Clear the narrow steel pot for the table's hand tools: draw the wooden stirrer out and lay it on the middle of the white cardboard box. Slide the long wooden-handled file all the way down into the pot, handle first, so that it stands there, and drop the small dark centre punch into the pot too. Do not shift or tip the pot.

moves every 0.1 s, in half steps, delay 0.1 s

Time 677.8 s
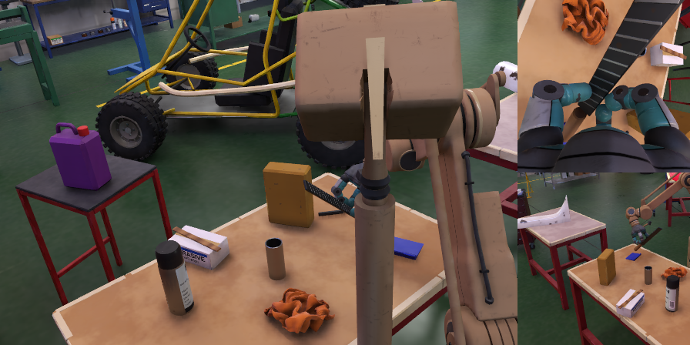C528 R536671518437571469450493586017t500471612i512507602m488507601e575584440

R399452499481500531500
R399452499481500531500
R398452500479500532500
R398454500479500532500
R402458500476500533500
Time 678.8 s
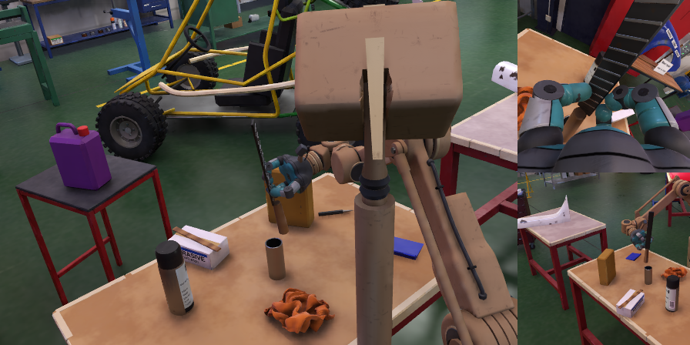C528 R488652518413515454453500588017t500471612i512507602m488507601e561595452

R487506500489504512500
R494506499493502510500
hold
hold
hold
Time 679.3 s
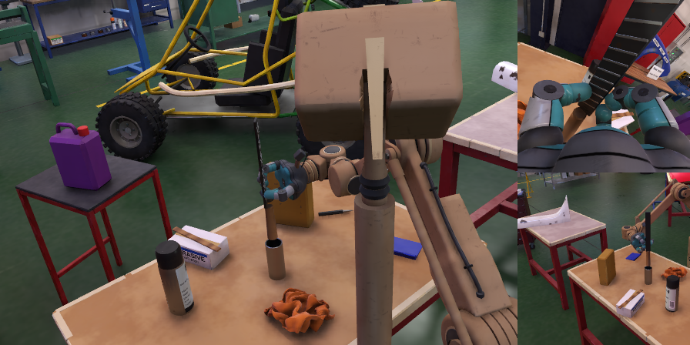C528 R486654518411504455455502589017t500471612i512507602m488507601e559599455

hold
hold
R498512499
R497528501
R497546501500498500500
R501556498499498502500
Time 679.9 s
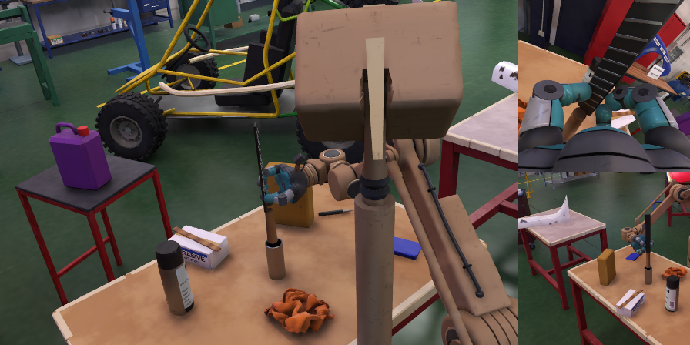C528 R485658518411504455455502589017t500471612i512507602m488507601e558601457

R503568499500500504500
R505576498500500504500
R505572498500500504500
R503562499501500503500
R501548498
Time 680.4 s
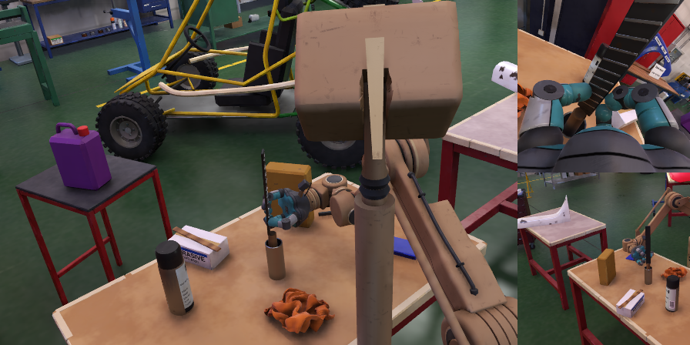C528 R486676518411500454454501589017t500471612i512507602m488507601e556612465

R500536500
R498526499
R498520499
R498512499501500498500
R496502500500500496500
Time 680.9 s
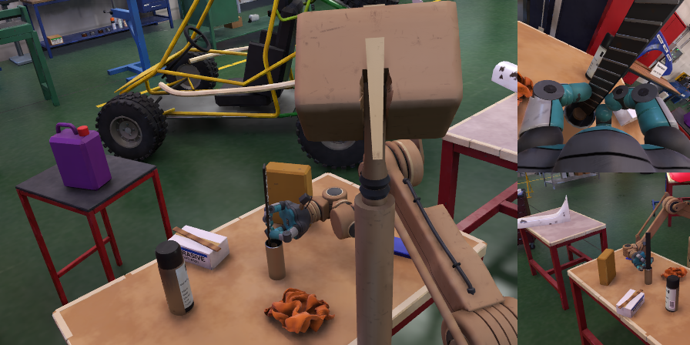C528 R486685518411500454454500589017t500471612i512507602m488507601e555619468

R493502501499500493500
R493502501
R496500500500500496500
hold
hold
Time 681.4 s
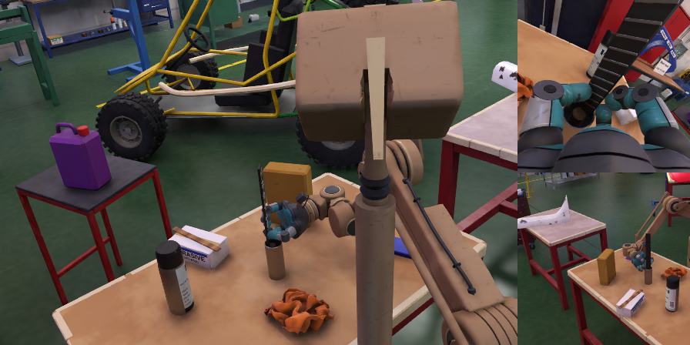C528 R484685518411504454454503589017t500471612i512507602m488507601e555618468

hold
Rt500502497
Rt500482504
Rt500480505
Rt500477506
R501500498t500489503
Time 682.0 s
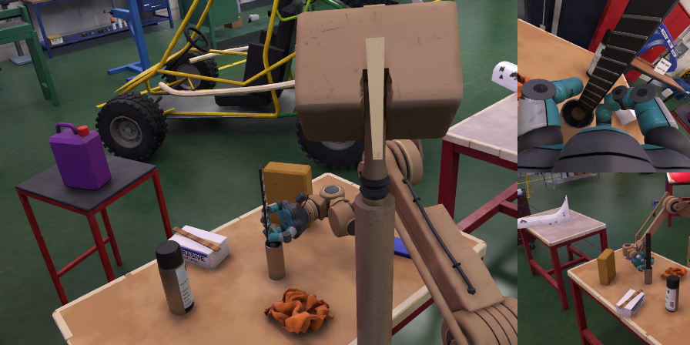C528 R484685518411504454454503589026t500456616i511506602m489506601e555618468

Rt500497502
hold
Rt500502502
Rt500501501
Rt500500501
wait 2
R503494504t500511494i520512510m479512511
R507490508t500509496i521512512m479512512
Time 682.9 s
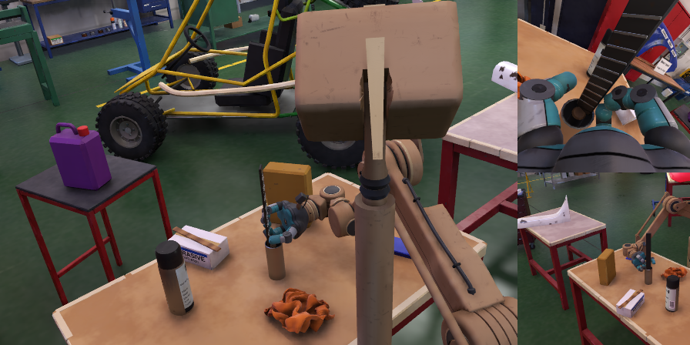C528 R484685518411504454454503589030t500450620i511506602m489506601e555618468

R525486513i522513512m479512512
R544482519i515508506m486508506
R555476525
R552474525i504502501
R542476520
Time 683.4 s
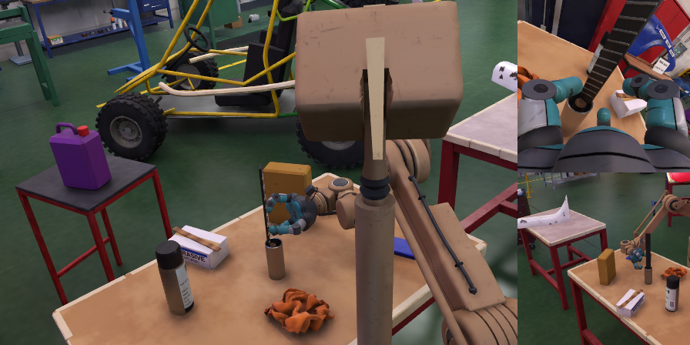C528 R493681523411504454454503589060t500458616i534520615m466520615e559616468

R529482513
R516490508
hold
R500500500
hold
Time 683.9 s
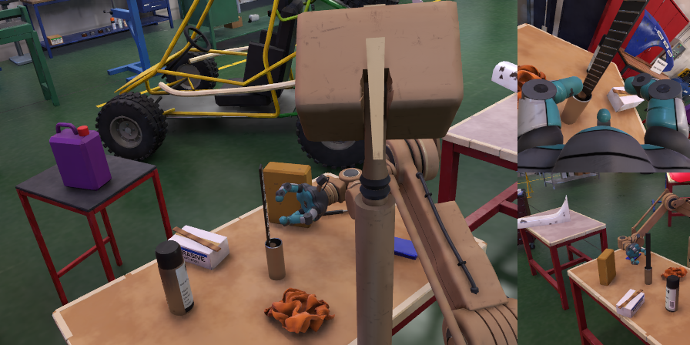C528 R499677526411504454454503589062t500458616i536521616m464521615e563615468

R502500501t500502499i499499499m502499499
R510504507503502495500t500505496i496498496m505497496
R521510516507504488500t500508494i493496494
R538516527510506481500t500505496i496498496m504498496
R548520537514506473500t500504497i496498497m504498497
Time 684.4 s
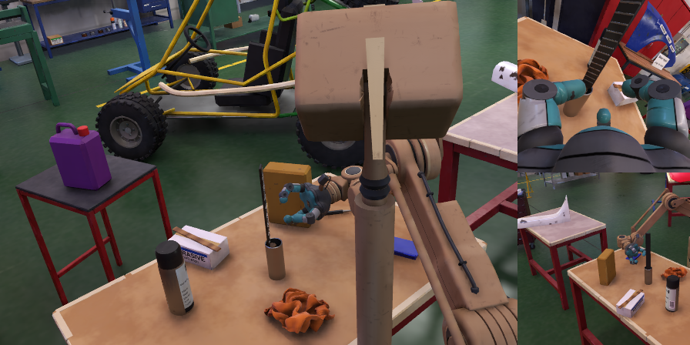C528 R502679528411511456456502590052t500464611i531518611m468518612e564615468

R558524544517508468500t500504499i497498499m504498498
R562526546516508465500t500502498i497498498
R562526549516508465500t500501500i498499500m501499500
R561526552515508463500t500502499i497498498m503498498
R561526552515510463500t500505497i494497496m506496496
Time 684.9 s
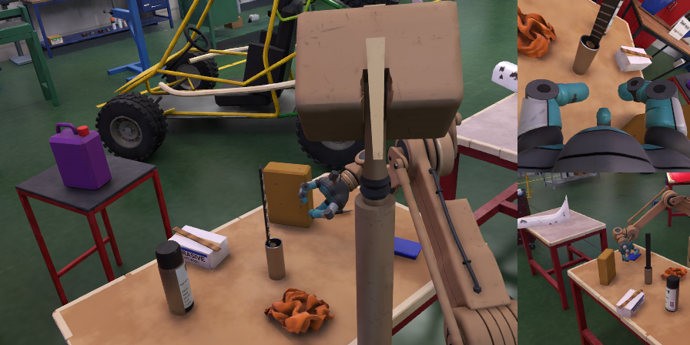C528 R518686541416541465463501593044t500468609i528516609m472516610e570613468

R561526552515510463500t500501500i499500500m501499500
R559526556515508463500t500499501m499501501
R554528556513506462500
R549528558513506462500i502501501
R546526558515508463500
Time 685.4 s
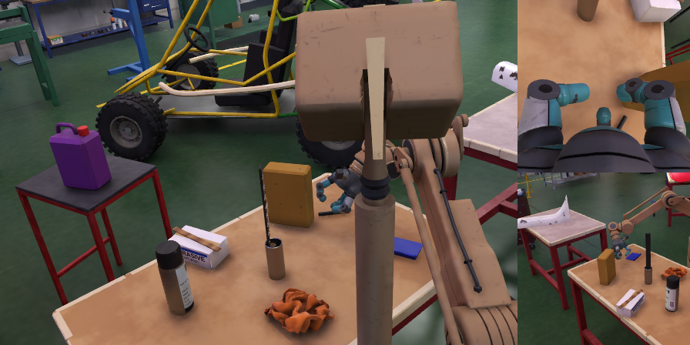C528 R533694555433570477469501595040t500469609i526515609m474515609e574614469

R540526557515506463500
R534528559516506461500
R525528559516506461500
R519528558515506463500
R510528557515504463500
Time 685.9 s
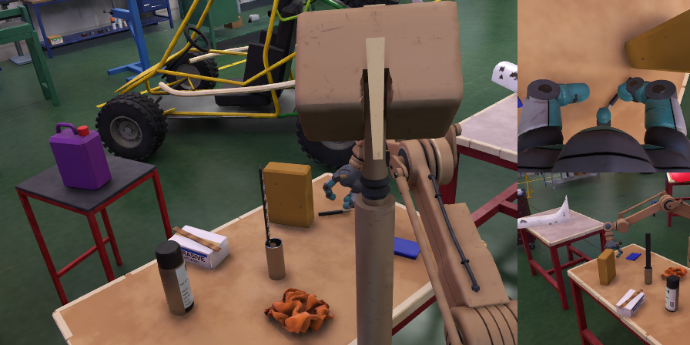C528 R543701570459591491474498597042t500469609i527516609m473516609e572620472

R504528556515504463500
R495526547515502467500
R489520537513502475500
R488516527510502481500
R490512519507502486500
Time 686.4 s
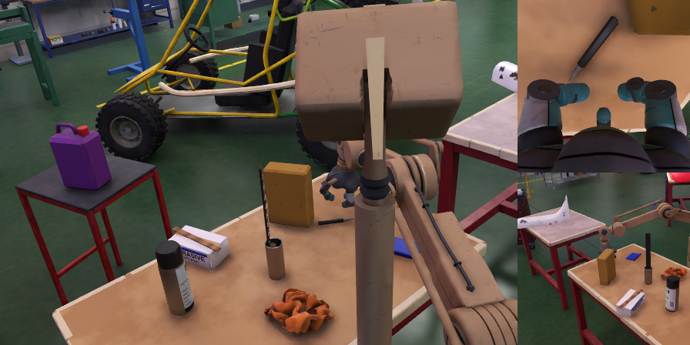C528 R543708583485599502475494597042t500469609i527516609m473516609e566632476

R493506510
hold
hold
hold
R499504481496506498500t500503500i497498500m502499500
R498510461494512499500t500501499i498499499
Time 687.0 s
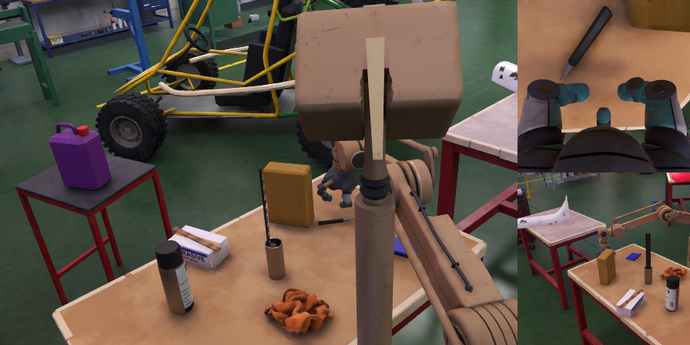C528 R542709585490599505475493597042t500469609i527516609m473516609e564635477

R497516446492516498500t500504498i494497497m506497497
R498520444492516498500t500502500i498499500m502499500
R498524461492510498500t500502500i498499499m502499499
R499528481496506500500t500504498i495497497m505497497
R500530496t500499501i500500501m500500501
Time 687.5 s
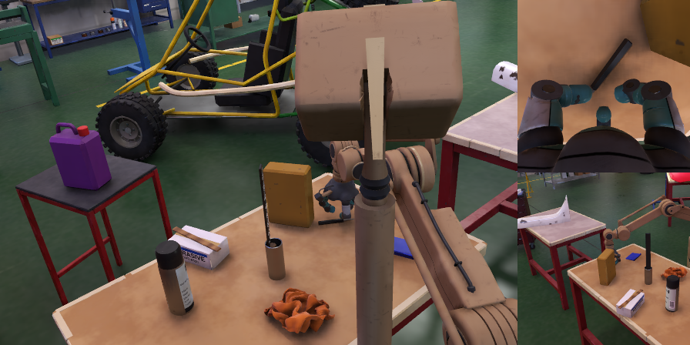C528 R542714573491600500487499599034t500472609i523514608m476514608e563625473

R501526498t500499501i502501502
R501514498t500498502
hold
Rm498501502
hold
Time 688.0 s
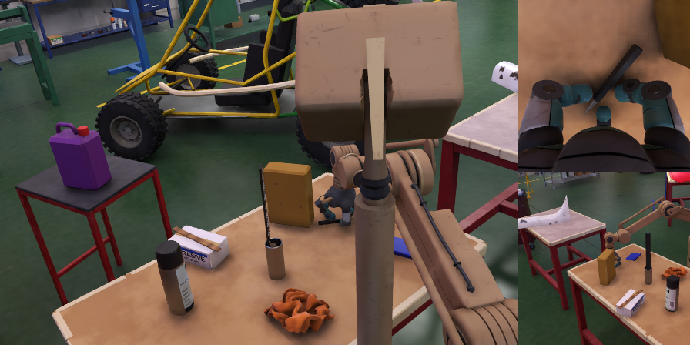C528 R542719573491600499488500599034t500472609i524514609m477513609e563628474

Rt500501500i499499500m500500501
Rt500505500i496498500m503498501
hold
Rt500505500i496498500m504498500
Rt500505500i496497500m505497501
Rt500505500i495497502m505497503
Rt500505500i495497503m506497502
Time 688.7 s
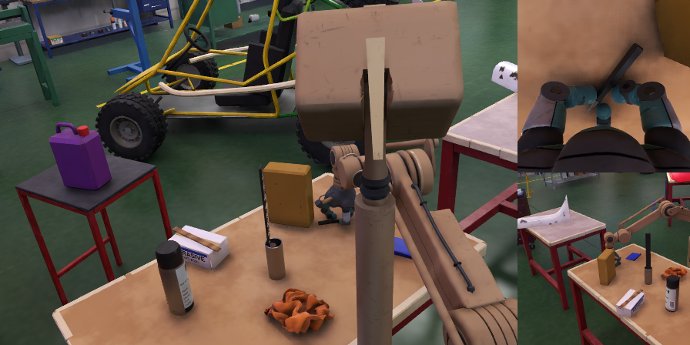C528 R542719573492600499488500599023t500479609i519511610m481511610e563628474

Rt500505500i494497501m505497501
Rt500499500i494497500m504498500
hold
Rt500499499i496497498m498501501
Ri496498498
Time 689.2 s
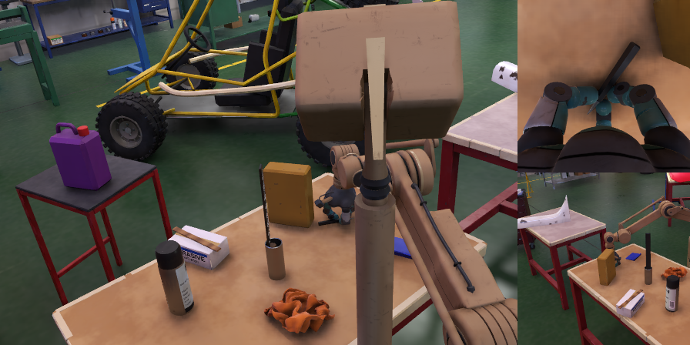C528 R542718573491600499488500599013t500480610i514508613m487507611e563628474

Rt500502499i498499499m501499500
Rt500504497i496498496m504497497
Rt500506496i493496494m507496495
hold
R503500499500498500500t500506496
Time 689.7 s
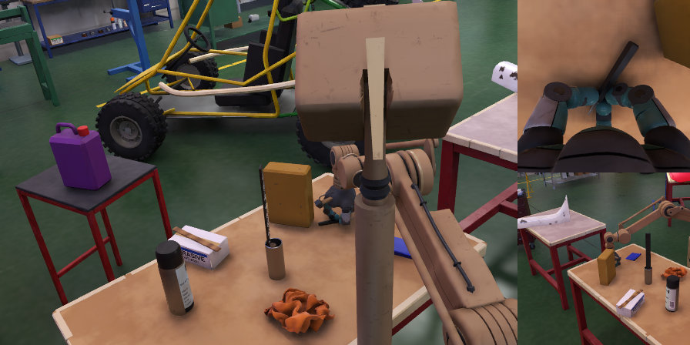C528 R542719573491600499488500599010t500481609i512507611m489506610e563628474

R519498494499494497500
R538498488500488496500
R552498487500482496500i495497495m505497495
R553498485501480494500
R548500487501482494500
